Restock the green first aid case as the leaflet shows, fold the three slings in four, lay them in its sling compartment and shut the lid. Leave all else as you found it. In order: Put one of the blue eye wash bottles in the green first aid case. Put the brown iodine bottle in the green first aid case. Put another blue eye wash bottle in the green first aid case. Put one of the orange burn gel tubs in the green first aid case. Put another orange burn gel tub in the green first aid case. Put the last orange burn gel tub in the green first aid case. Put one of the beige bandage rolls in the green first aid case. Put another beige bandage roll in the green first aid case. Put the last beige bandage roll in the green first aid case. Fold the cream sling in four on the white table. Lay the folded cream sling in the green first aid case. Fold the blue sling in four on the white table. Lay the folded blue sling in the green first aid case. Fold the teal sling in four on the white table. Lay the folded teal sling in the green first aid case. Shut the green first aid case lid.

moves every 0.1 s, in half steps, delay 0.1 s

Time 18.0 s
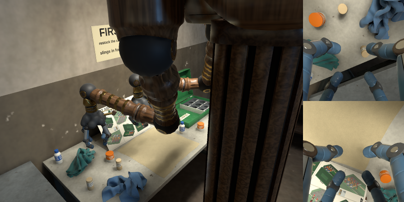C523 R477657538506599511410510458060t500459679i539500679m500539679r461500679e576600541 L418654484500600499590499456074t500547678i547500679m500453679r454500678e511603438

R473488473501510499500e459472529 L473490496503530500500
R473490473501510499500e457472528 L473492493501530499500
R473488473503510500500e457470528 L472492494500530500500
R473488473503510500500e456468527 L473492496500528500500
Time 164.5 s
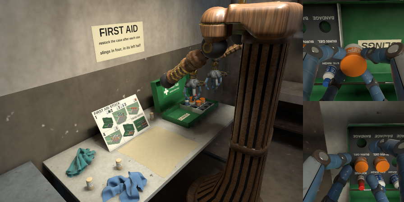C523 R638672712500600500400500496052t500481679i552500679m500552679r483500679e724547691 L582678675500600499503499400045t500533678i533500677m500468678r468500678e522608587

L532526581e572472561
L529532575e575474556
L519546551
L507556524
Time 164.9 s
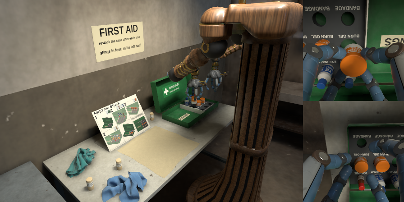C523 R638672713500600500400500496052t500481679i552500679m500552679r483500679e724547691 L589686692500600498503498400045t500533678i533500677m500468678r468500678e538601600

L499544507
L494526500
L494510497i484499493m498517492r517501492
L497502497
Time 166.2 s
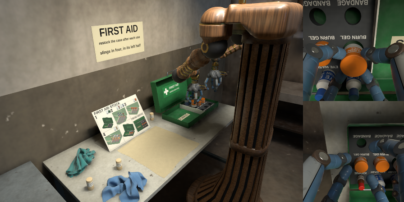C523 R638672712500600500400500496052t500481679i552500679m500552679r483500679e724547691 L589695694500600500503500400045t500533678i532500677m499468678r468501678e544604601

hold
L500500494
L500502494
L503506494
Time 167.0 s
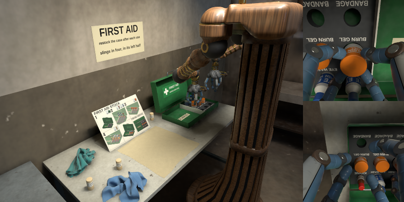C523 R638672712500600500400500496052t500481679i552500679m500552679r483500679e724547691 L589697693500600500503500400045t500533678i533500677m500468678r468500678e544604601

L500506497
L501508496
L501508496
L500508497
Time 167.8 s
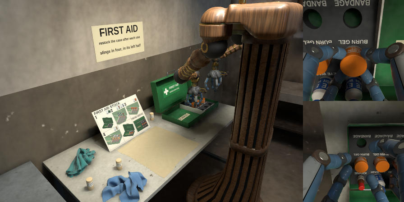C523 R638672712500600500400500496052t500481679i552500679m500552679r483500679e724547691 L589702694500600500503500400045t500533678i533500677m500468678r468500678e546606601

L501506496
L501504496
hold
hold
L500498497
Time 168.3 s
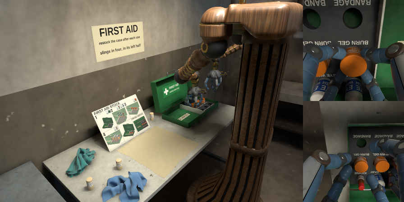C523 R638672712500600500400500496052t500481679i552500679m500552679r483500679e724547691 L589703694500600500503500400045t500532678i533500677m500468678r468500678e547606601

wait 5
Li484500493m499518491r518500492
L500496497
L500498497t500491496i489500496m500513495r513500495
Lt500497499i497500499m500504499r504500499
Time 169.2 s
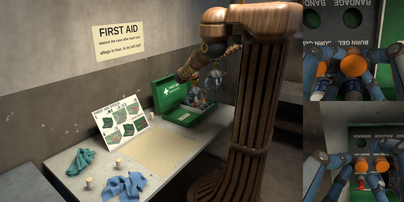C523 R638672712500600500400500496052t500481679i552500679m500552679r483500679e724547691 L589703694500600500503500400045t500532678i533500677m500468678r468500678e547606601

Lt500501500i501500500m500499500r499500500
Lt500501500i501500500m500499500r499500500
Lt500502500i502500500m500498500r498500500
Lt500502500i502500500m500498500r498500500
Lt500503500i503500500m500497500r497500500
Li502500500
Lt500502500i502500500m500497500r498500500
Lt500502500i502500500r498500500
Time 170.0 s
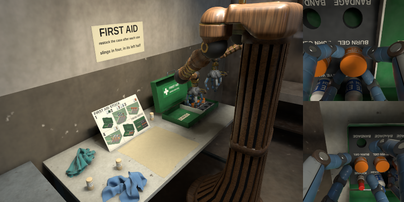C523 R638672712500600500400500496052t500481679i552500679m500552679r483500679e724547691 L589703694500600500503500400053t500537678i537500678m500464678r464500678e547606601

Lm500498500
Li502500501r498500501
hold
Lt500501501
hold
L501492496
L500474494
L499456496
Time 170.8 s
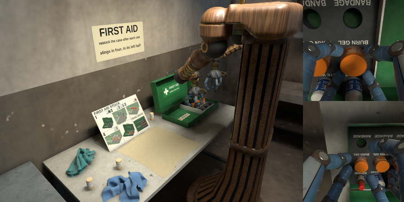C523 R638672712500600500400500496052t500481679i552500679m500552679r483500679e724547691 L589702693500600500503500400060t500540679i540500679m500461679r460500679e547606601

L499446496
L501448496
L500468497
hold
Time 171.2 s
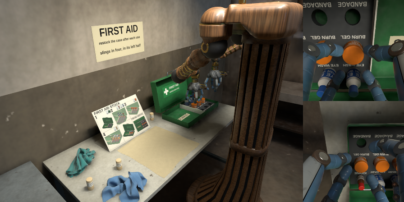C523 R638672712500600500400500496052t500481679i552500679m500552679r483500679e724547691 L589691693500600501503501400060t500540679i540500679m500461679r460500679e542604600

hold
R500498497
Lt500499500i499500500r501500500
L499494490r502500499
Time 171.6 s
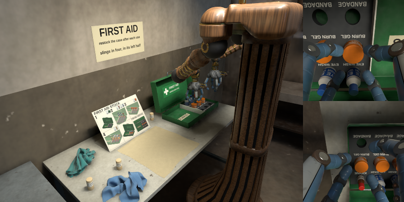C523 R638672712500600500400500496052t500481679i552500679m500552679r483500679e724547691 L589691693500600500503500400060t500540679i540500679m500461679r460500679e542604601

L497488483t500495498i493500498m500506498r507500497
L495478466t500497500i497500500m500502500r503500500
L492466446t500497499i496500499m500503499r503500499e456508476
L485458431t500493498i490500497m500509497r509500497e445512464
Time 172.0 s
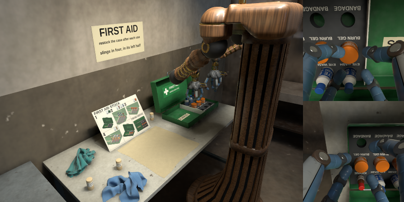C523 R638672712500600500400500496052t500481679i552500679m500552679r483500679e724547691 L589689690500600500503500400053t500536678i536500678m500464678r465500677e538605598

L479454419t500499500i499500500m501500500r501500500e442518456
L468464414t500496498i494500497m500506498r506500498e444522449
L454478413t500504502i505500503m500496503r495500503e444524440
L443488416i505500502m500497502e445522436
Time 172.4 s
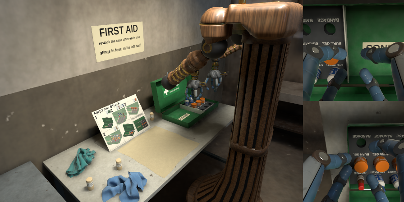C523 R638672712500600500400500496052t500481679i552500679m500552679r483500679e724547691 L584680673500600502503502400046t500533678i531500677m500467677r469500677e524610586

L438494418r495500502e448520433
L438496418e451520430
L437496419e454518428
L437498419e457514425
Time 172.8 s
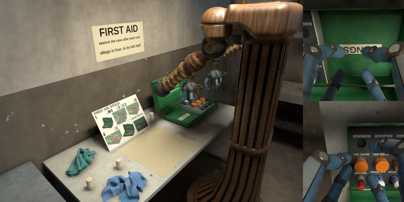C523 R638672712500600500400500496052t500481679i552500679m500552679r483500679e724547691 L570678653500600502503502400052t500536679i536500679m500464679r465500679e512616569

L437498419e460510422
L438498418e461508421
L437498416e462504419
L435496418e465500416
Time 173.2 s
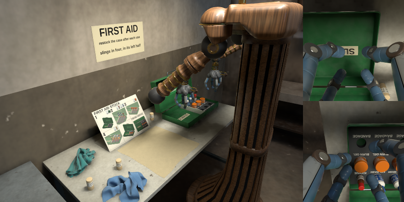C523 R638672712500600500400500496052t500481679i552500679m500552679r483500679e724547691 L556677635500600502503502400052t500536679i536500679m500464679r464500679e502619549

L437496419e468494416
L437498419e469490415
L435498418e469486412
L435496418e472482412
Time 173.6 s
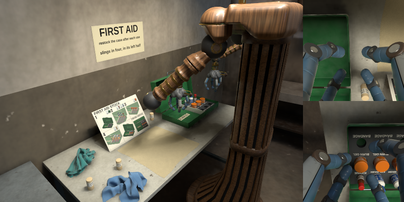C523 R638672712500600500400500496052t500481679i552500679m500552679r483500679e724547691 L542676618500600502503502400052t500536679i536500679m500464679r464500679e495619528

L437496419e477478411
L437496419e478474409
L435496418
L435496418
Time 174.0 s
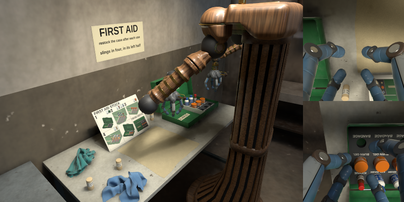C523 R638672712500600500400500496052t500481679i552500679m500552679r483500679e724547691 L529676600500600501503501400052t500536679i536500679m500464679r464500679e490614505

L438496418
L438498418
L438496420
L438496420
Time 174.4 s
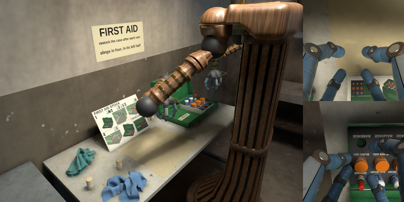C523 R638672712500600500400500496052t500481679i552500679m500552679r483500679e724547691 L516675584500600501503501400052t500536679i536500679m500464679r464500679e489606483

L438496420
L438496418
L437496419
L437496419e517450427
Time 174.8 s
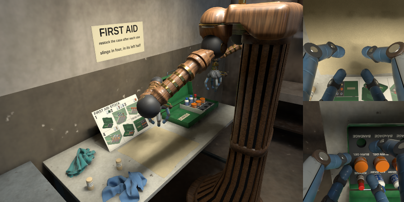C523 R638672712500600500400500496052t500481679i552500679m500552679r483500679e724547691 L501674564500600501503501400052t500536679i536500679m500464679r464500679e492597462

L437496419e520450429
L438498420e526456435
L435500423e526458444
L433502426
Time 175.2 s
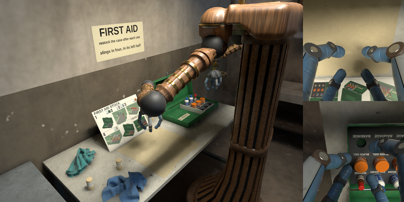C523 R638671712500600500400500496052t500481679i552500679m500552679r483500679e724547691 L487674546500600500503500400052t500536679i536500679m500464679r464500679e497586446

L430502429
L427502429
L427504429
L427504429
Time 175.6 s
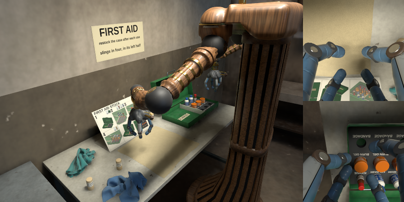C523 R638672712500600500400500496052t500481679i552500679m500552679r483500679e724547691 L471675530500600500503500400052t500536679i536500679m500464679r464500679e503578435

L428504430
L430502429
L430502432
L428504430e501480490
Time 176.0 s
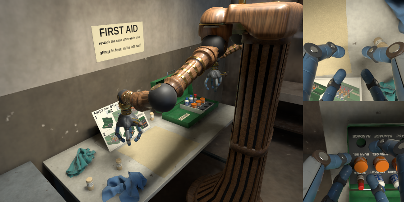C523 R638671712500600500400500496052t500481679i552500679m500552679r483500679e724547691 L455676514501600500503500400052t500536679i536500679m500464679r464500679e507574430

L428504430
L428502430
L430502432
L430504432
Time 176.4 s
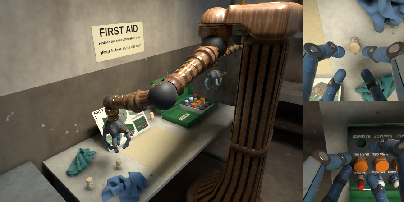C523 R637671712500600500400500496052t500481679i552500679m500552679r483500679e724547691 L439677499501600500503500400052t500536679i536500679m500464679r464500679e507571428

L428504430e489494508
L430504432e486494511
L428502430e482498515
L430506432e480504520
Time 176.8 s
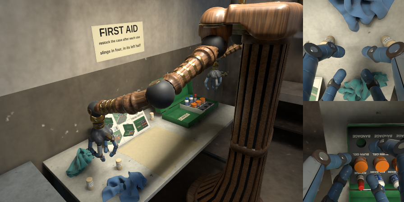C523 R637671712500600500400500496052t500481679i552500679m500552679r483500679e724547691 L423678483501600501503501400052t500536679i536500679m500464679r464500679e505570430

L431508430e476504524
L441518437
L454530447
L469532460
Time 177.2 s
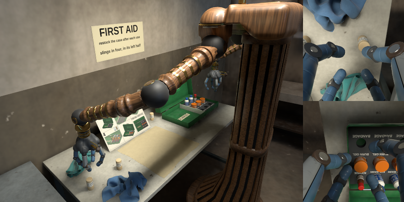C523 R637671712500600500400500496052t500481679i552500679m500552679r483500679e724547691 L409682469501600501503501400052t500536679i536500679m500464679r464500679e500572435

L483524474
L493512487
hold
hold
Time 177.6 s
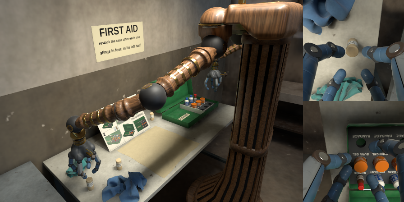C523 R637671712500600500400500496052t500481679i552500679m500552679r483500679e724547691 L405686464501600501503501400052t500536679i536500679m500464679r464500679e498576439

hold
hold
hold
L503498500
L504498501
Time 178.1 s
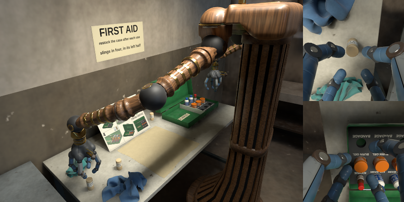C523 R637671712500600500400500496052t500481679i552500679m500552679r483500679e724547691 L405686464500600500503500400052t500536679i536500679m500464679r464500679e498576439

L503498503
hold
L503498500
hold
L503500500
L503506500
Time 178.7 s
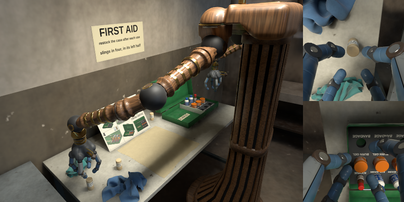C523 R637671712500600500400500496052t500481679i552500679m500552679r483500679e724547691 L405686464500600500503500400052t500536679i536500679m500464679r464500679e498576439

L503516500
L503532500
L504546501
L504552499e493526521
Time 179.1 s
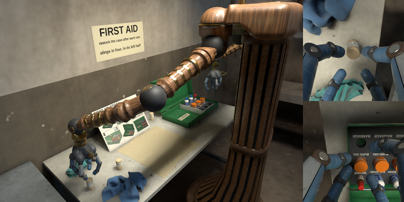C523 R637671712500600500400500496052t500481679i552500679m500552679r483500679e724547691 L405689464500600500503500400052t500536679i536500679m500464679r464500679e498579441

L504550499e493522521
L503534500
L503520500
L501508499
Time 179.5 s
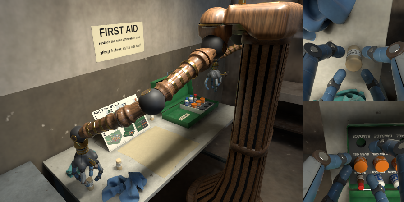C523 R637671712500600500400500496052t500481679i552500679m500552679r483500679e724547691 L406701464501600500503500400052t500536679i536500679m500464679r464500679e497584445

hold
hold
hold
Lt500494500i494500500m500505500r505500500
Lt500488500i489500500m500511500r511500500
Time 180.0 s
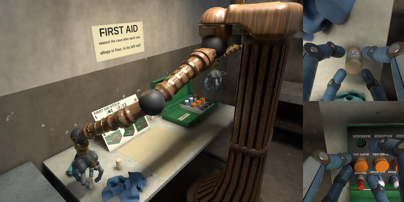C523 R637671712500600500400500496052t500481679i552500679m500552679r483500679e724547691 L406703464500600500503500400052t500536679i536500679m500464679r464500679e497585445

Lt500487500i488500500m500512500r512500500
Lt500497499i496500499m500503499r503500499
Lt500493497i489500496m500510496r510500496
Lt500489494i484500492m500516492r516500492
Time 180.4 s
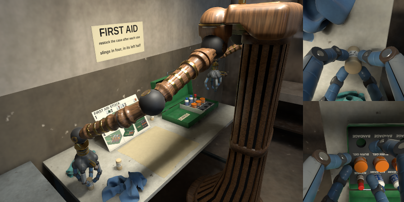C523 R637671712500600500400500496052t500481679i552500679m500552679r483500679e724547691 L405703464500600500503500400032t500525679i526500679m500473679r474500679e497585445

Lt500485493i480500490m500520490r520500490
Lt500489495i484500492m500516492r516500492
Lt500492496i488500494m500513494r512500494
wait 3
L503488500
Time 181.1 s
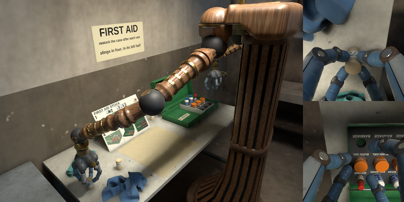C523 R637671712500600500400500496052t500481679i552500679m500552679r483500679e724547691 L405703464500600500503500400028t500523678i523500678m500475678r476500678e497585445

L503474500
L501452499
L507436501
L524430516t500491495i487500493m499514493r514499493e514458463
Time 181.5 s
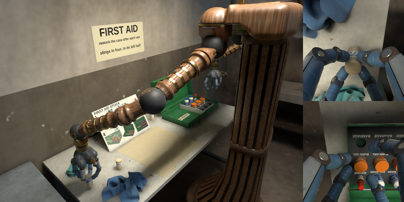C523 R637671712500600500400500496052t500481679i552500679m500552679r483500679e724547691 L405697464500600500503500400028t500523678i523500678m500475678r476500678e498582443

L542432531e519456459
L556448546t500490495i485500492m499516492r516499492e524466462
L568466554t500488494i483500491m500518491r517500491e523478469
L572474558i482500490m500519490r518500490e524484473
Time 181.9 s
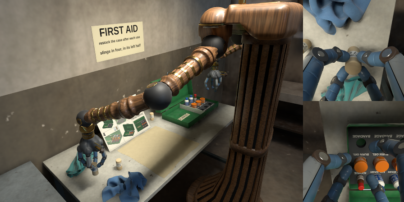C523 R638671712500600500400500496052t500481679i552500679m500552679r483500679e724547691 L413683471499600500503500400028t500523678i523500678m500475678r476500678e503573433

L573474557e521486476
L573474560e516486482
L573474560
L573474557
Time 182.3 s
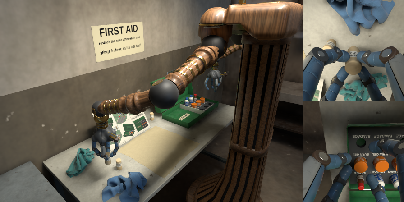C523 R637671712500600500400500496052t500481679i552500679m500552679r483500679e724547691 L431677486499600500503500400027t500523678i523500678m500476678r476500678e508569427

L573476557
L573480560
L573484560e500498500
L572492561e494502506
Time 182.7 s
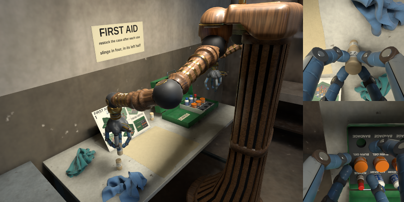C523 R638671712500600500400500496052t500481679i552500679m500552679r483500679e724547691 L447672499499600500503500400027t500523678i523500678m500476678r476500678e511568424

L570496563e493514510
L572500564e490518513
L570500563
L570500563
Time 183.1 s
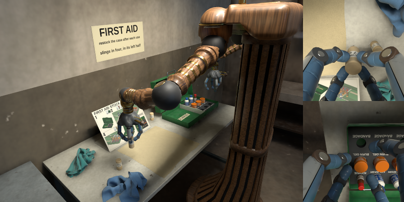C523 R637672712500600500400500496052t500481679i552500679m500552679r483500679e724547691 L462671514499600500503500400027t500523678i523500678m500476678r476500678e510570426

L572500564
L572498564t500490495i485500492m499515492r515499492
L570498563t500491496i487500494m499514494r513499494
L563500556t500490495i485501492m499516492r515499492
